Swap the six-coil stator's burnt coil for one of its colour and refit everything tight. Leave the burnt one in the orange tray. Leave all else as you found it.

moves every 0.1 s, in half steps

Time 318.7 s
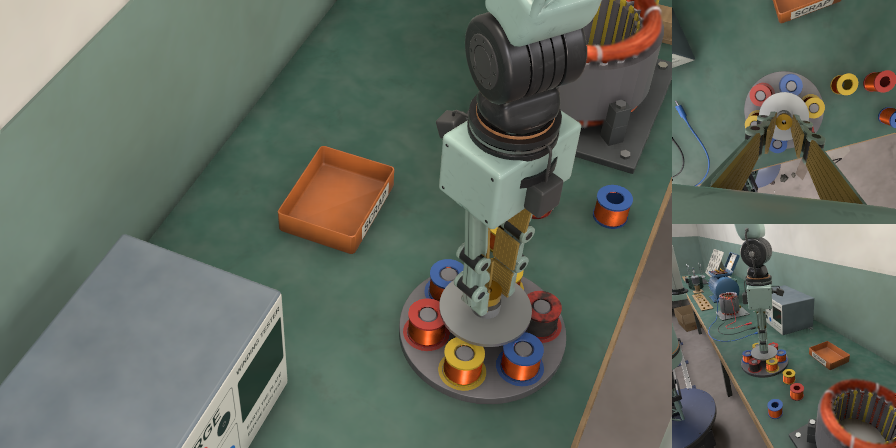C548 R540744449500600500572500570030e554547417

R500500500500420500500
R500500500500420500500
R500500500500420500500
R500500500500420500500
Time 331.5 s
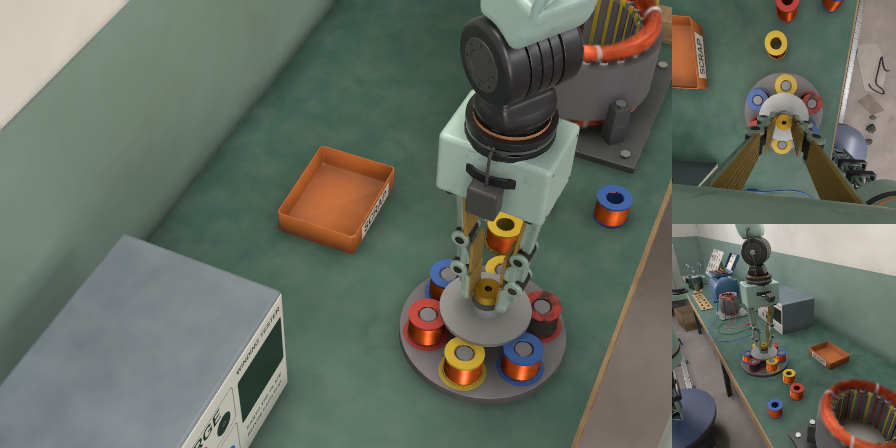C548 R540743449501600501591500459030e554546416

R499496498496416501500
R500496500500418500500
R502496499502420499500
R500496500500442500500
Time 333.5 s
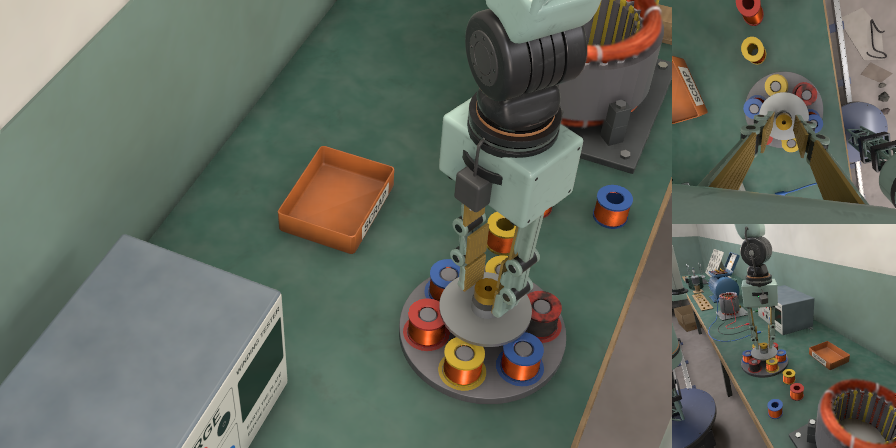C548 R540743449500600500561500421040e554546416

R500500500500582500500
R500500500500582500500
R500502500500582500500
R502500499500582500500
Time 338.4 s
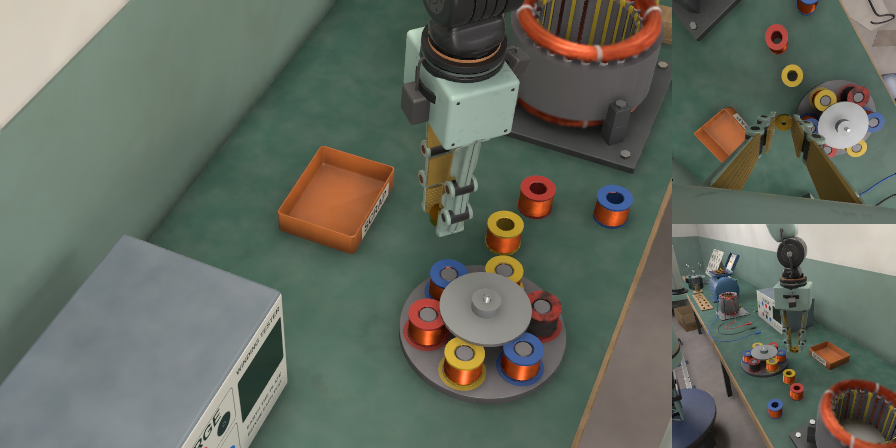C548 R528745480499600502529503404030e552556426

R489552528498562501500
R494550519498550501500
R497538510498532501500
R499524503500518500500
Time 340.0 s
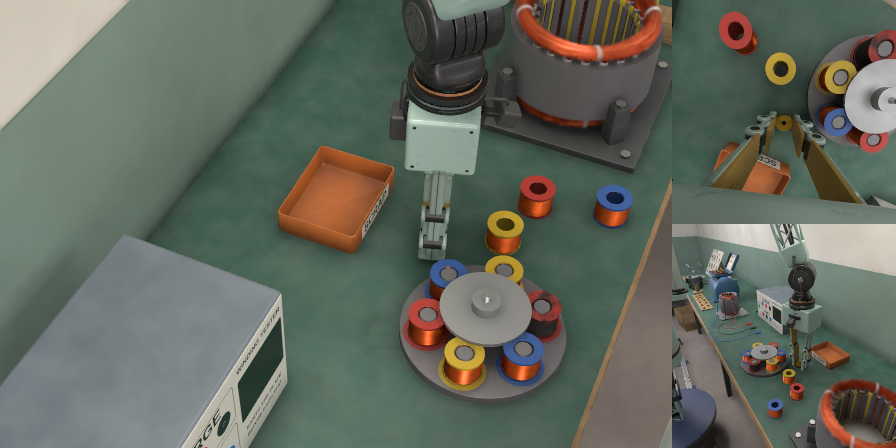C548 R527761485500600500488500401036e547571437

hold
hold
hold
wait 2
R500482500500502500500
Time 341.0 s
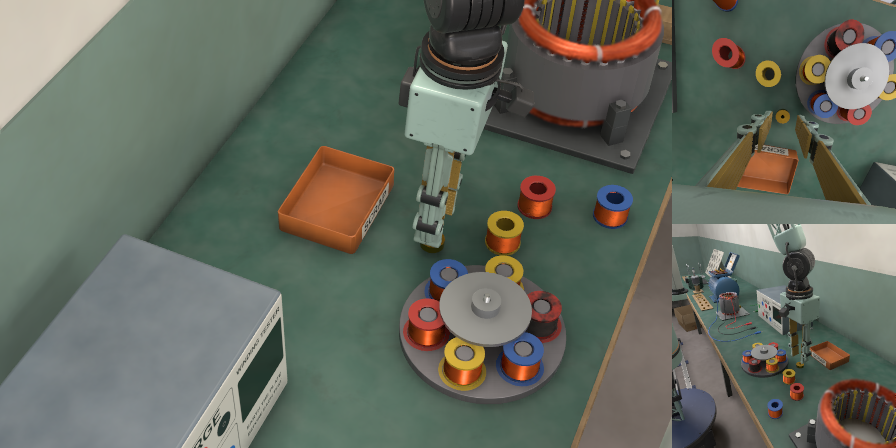C548 R527750484493600500459497409048e552563432

R505450485488578519503
R506458483486578518500
R507462480484576519500
R509466479483576517500
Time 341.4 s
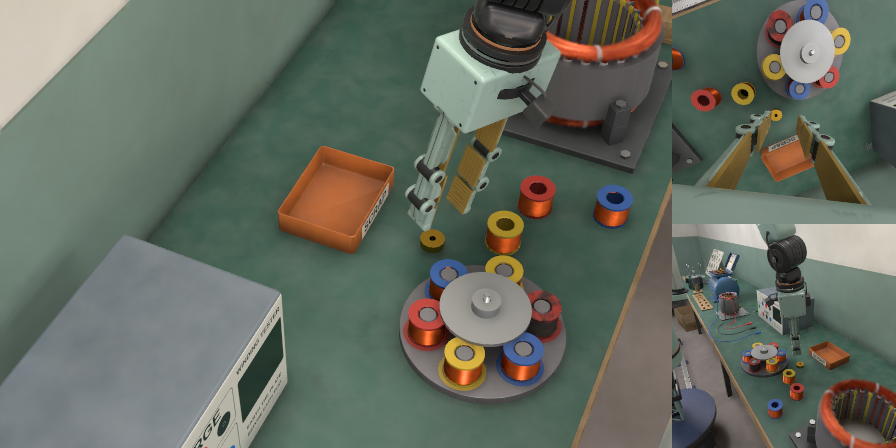C548 R529741480480598499417482447051e562554428

R510468477481576518500
R512472474479576519500
R514476474477574517503
R512480474476574515500
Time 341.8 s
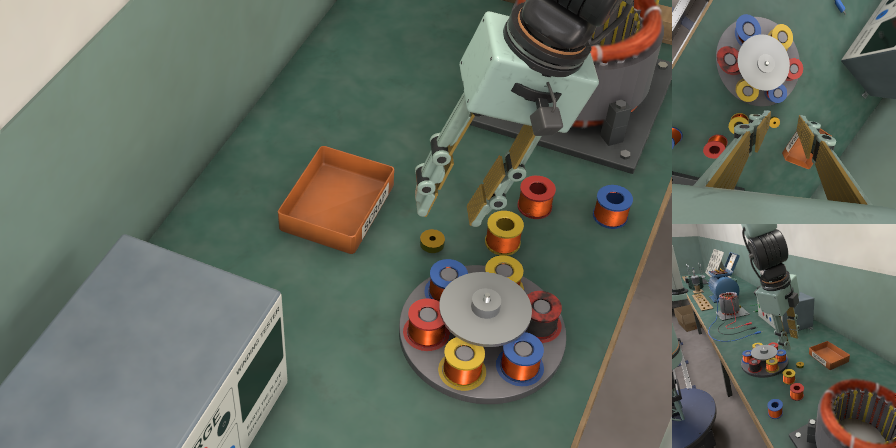C548 R531735474467595500406467503054e570549425

R513480472476574515500
R514484469476574515500
R514486469474574516503
R513488467473572514500
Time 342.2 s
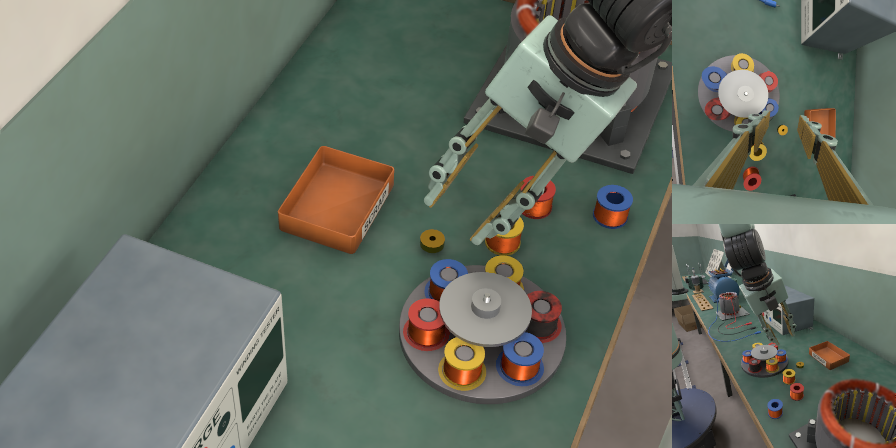C548 R534731468458591505428463558057e577545422

R517488466473572514500
R516490462471572513500
R517494461471572513500
R519498459470572511500
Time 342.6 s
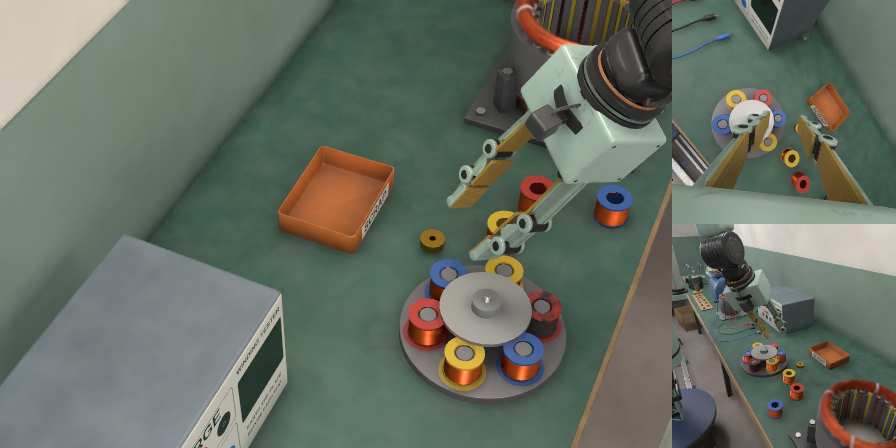C548 R537729461454588511467472590057e582541419

R520500456470572511500
R521506454471570509500
R522512451471568507500
R517518461476552505500
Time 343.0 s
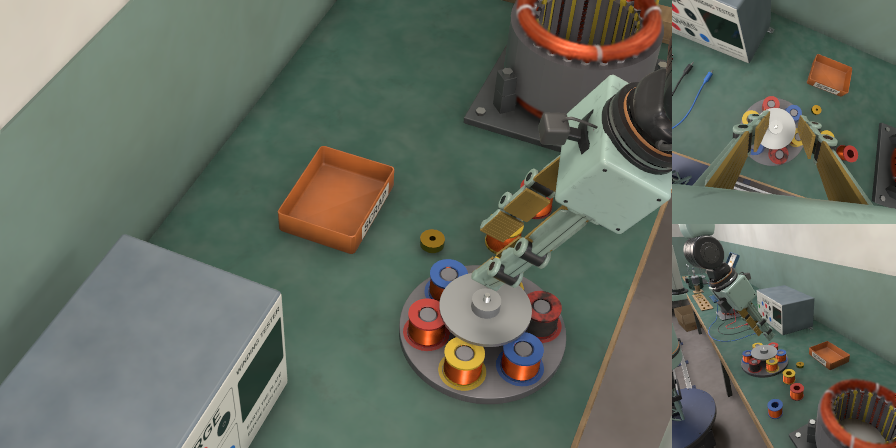C548 R542731450455588518527494596057e583540417

R510522477484532502500
R505516490489514500500
R500506496496504500500
hold
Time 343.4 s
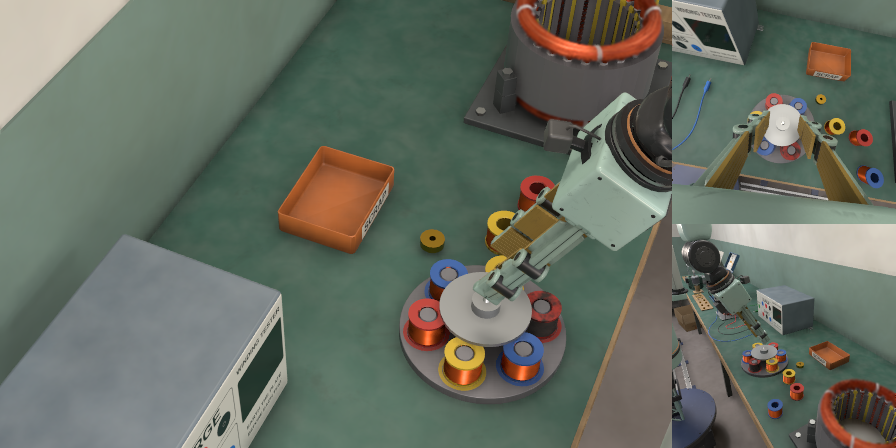C548 R543733448456588517537500593057e582541419

hold
hold
hold
R491520504
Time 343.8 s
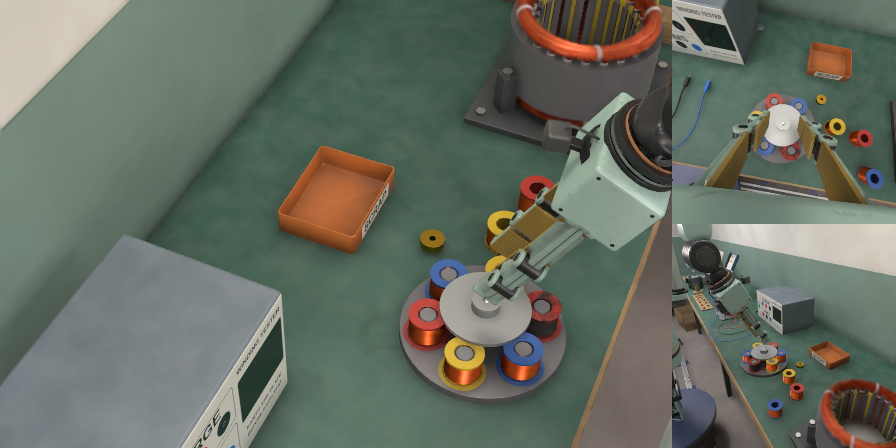C548 R543733448456588517536500593057e582541419

R485540506
R486552508
R493548503
R498540501
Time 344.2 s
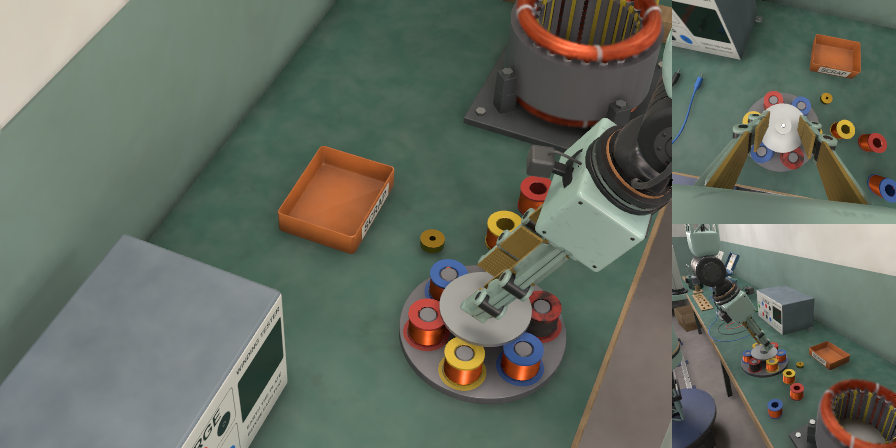C548 R540744449456588517536500593057e579550428

R500532500
R502516499
hold
hold
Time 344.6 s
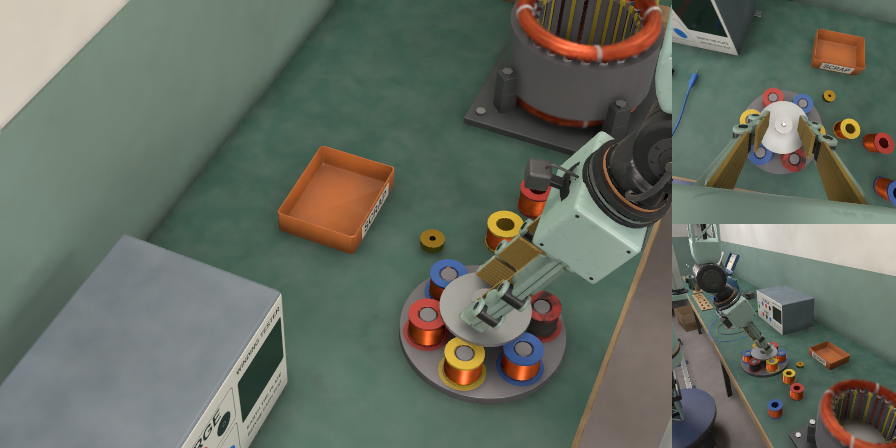C548 R540747449456588517536500593057e578554432

R500498500500500500465
R500500500
hold
hold
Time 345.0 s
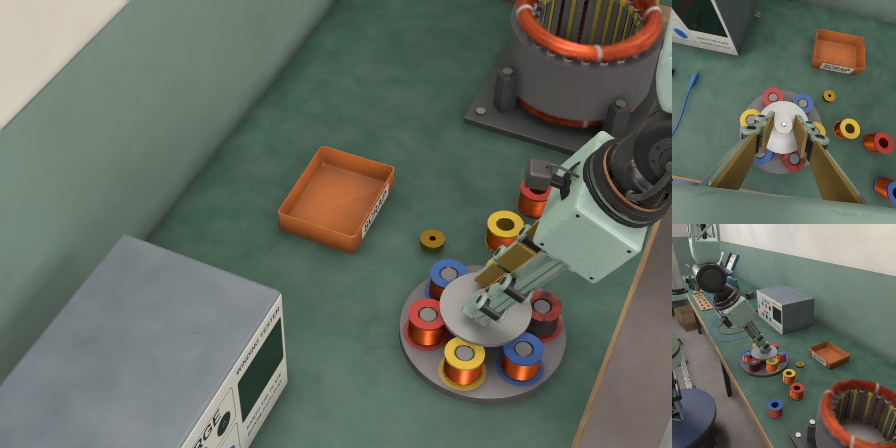C548 R540747449456588517536500593033e578554432

hold
hold
hold
hold
R500486500
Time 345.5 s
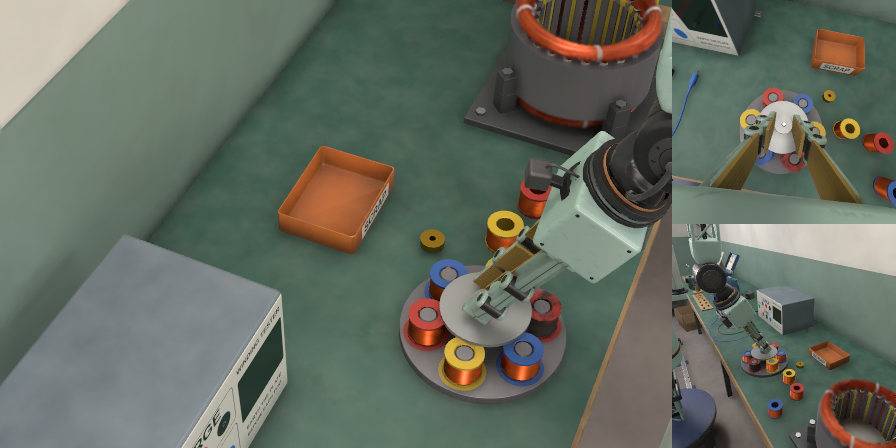C548 R540747449456588517536500593033e578554432

R498468501
R496454500
R487450500
R457456505
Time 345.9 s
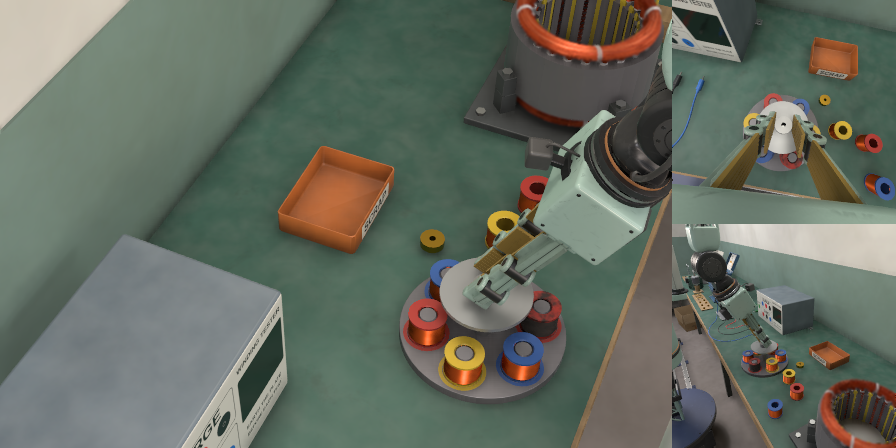C548 R539739449457588517536500593033e578546424

R429468510500498500500
R409486513
R404496513501498502500
R402510513
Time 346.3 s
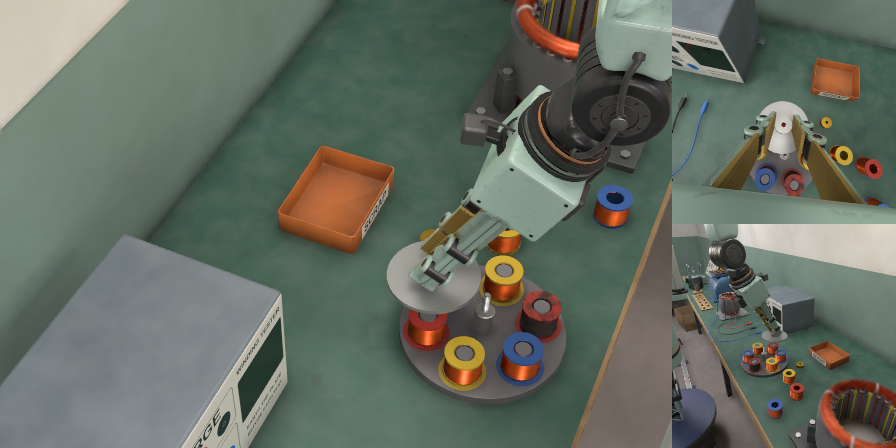C548 R522735452457589516535500594033e565543417

R406526512501498504500
R414542511501496504500
R424556509
R445562508
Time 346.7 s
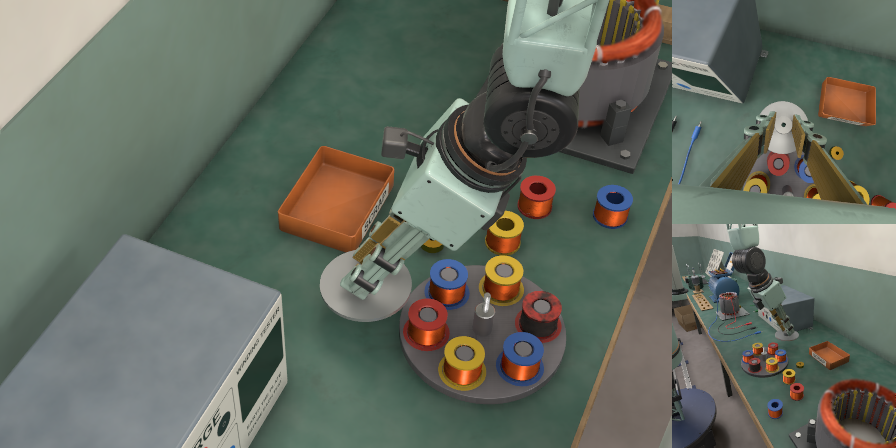C548 R503743454457589515533500594033e550552421

R466560506
R484546502
R494532502
hold
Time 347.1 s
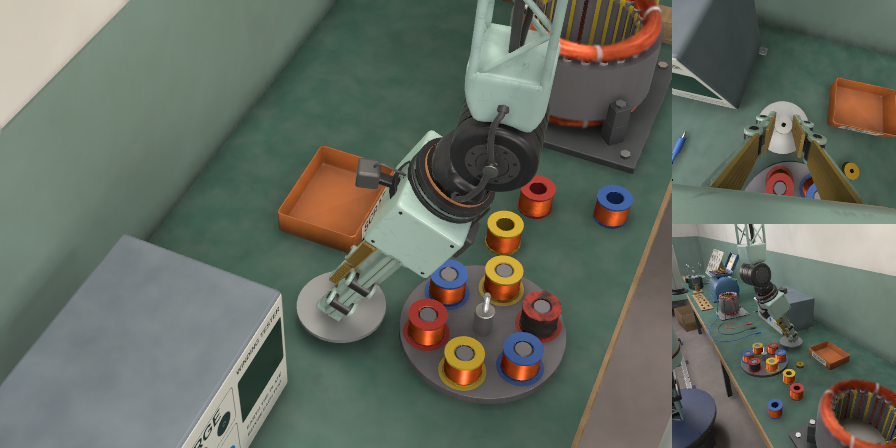C548 R498753455456588515533500594033e543562427

R502504499
hold
R500500500
hold
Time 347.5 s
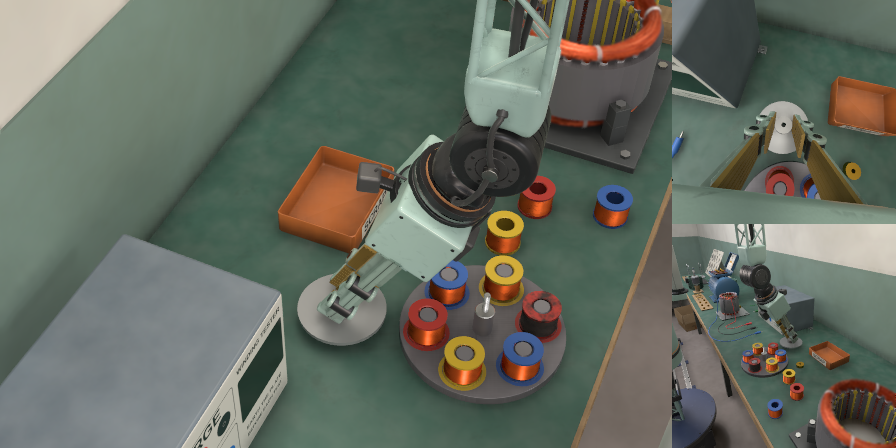C548 R498754455456588516533500594033e543562427

R500508500
R500520500
R501524502
R501522502500498500519
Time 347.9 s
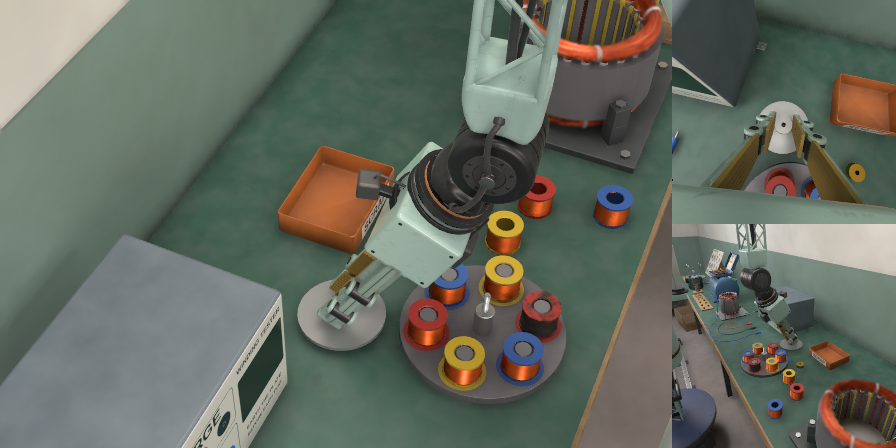C548 R498758455455588516533500594033e542566430

R500512500
hold
hold
hold
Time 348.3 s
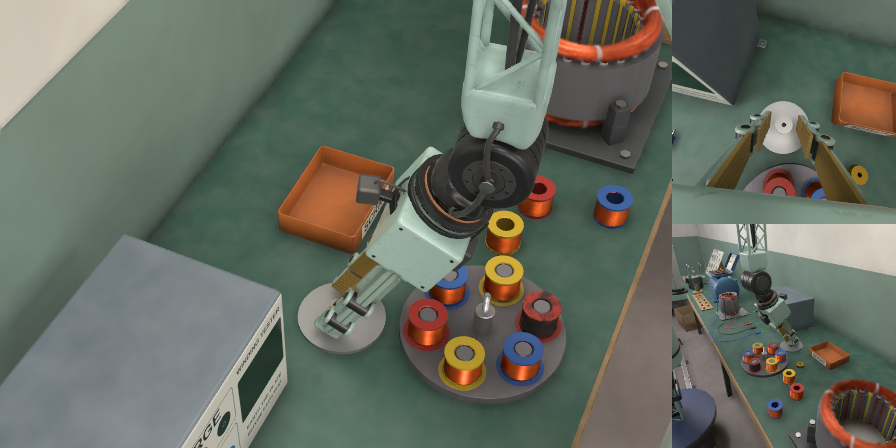C548 R498759455455588515532500595052e541567431

hold
hold
hold
R502484499
R504464499
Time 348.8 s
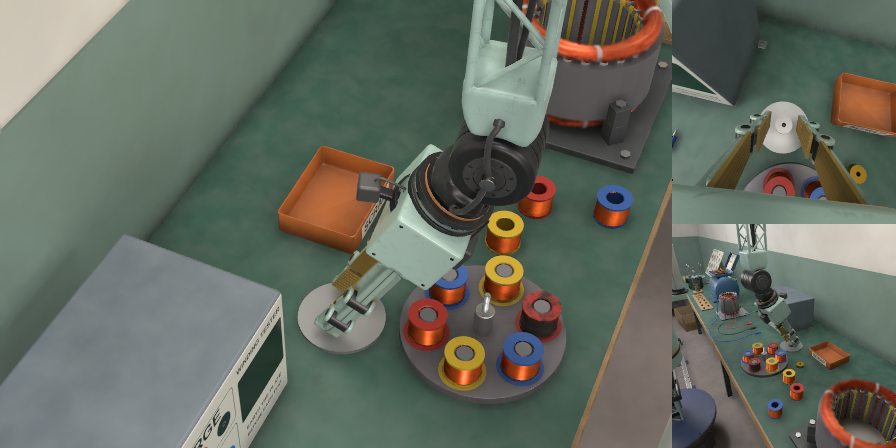C548 R498757455455588515532500595052e542566430

R515438499500502500500
R527424498
R545418496500502500500
R560424494
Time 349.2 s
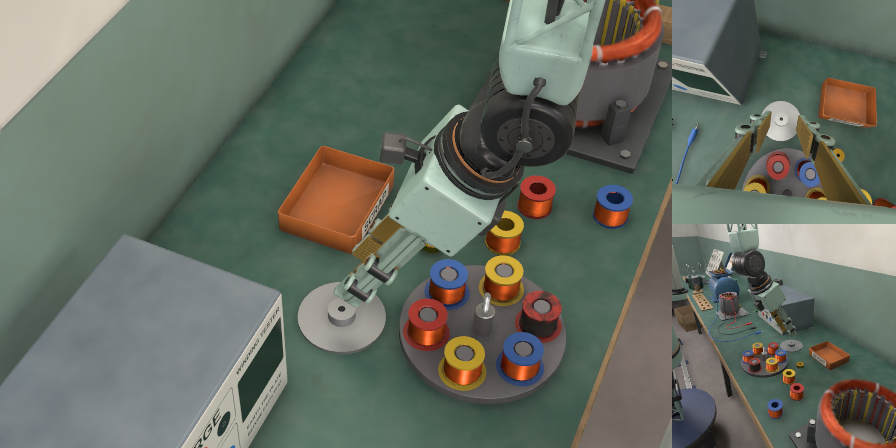C548 R506741454456588517534499594052e550552421

R575436495500502500500
R585448494
R592462493498502501500
R597474491498502501503
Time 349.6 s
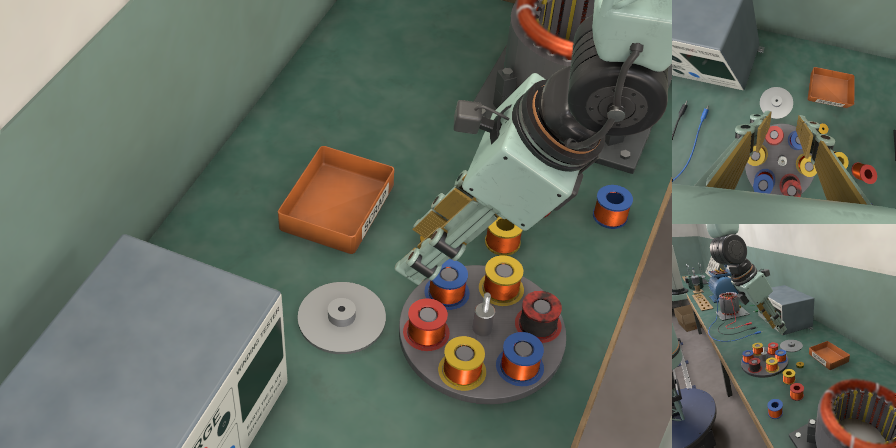C548 R524730453455588518536499593052e567541415

R601486490498502501500
R602498492500502500500
R602510492499504498500
R600518492
